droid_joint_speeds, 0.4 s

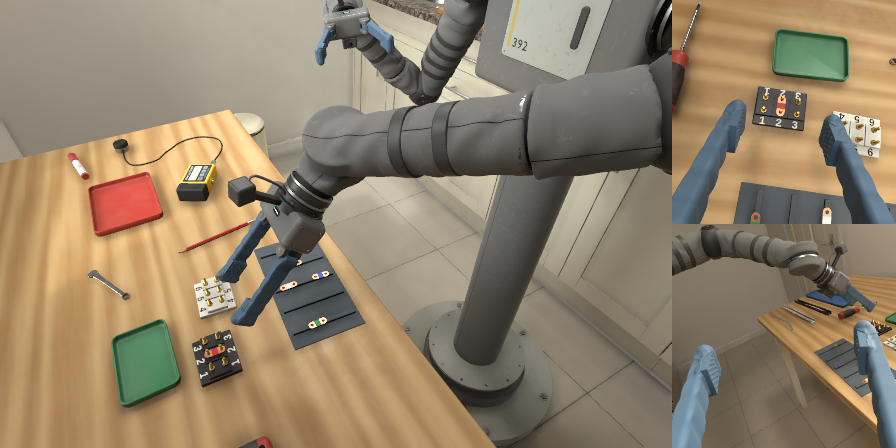R joints -9 25 39 136 -96 100 -65, 346 -240 305, 39 92 -7, 91 -40 -13, 124. L joints 95 24 -113 87 -144 64 62, 723 93 128, 64 -3 -77, -5 -100 0, 70. Camera 770 498 580, -34 -68 -65, -88 47 -2

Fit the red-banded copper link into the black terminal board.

[0.00, 0.00, 0.00, 0.00, 0.00, 0.00, 0.00, 0.00, 0.00, 0.01, 0.00, 0.01, 0.00, 0.01, 0.00, 0.43]
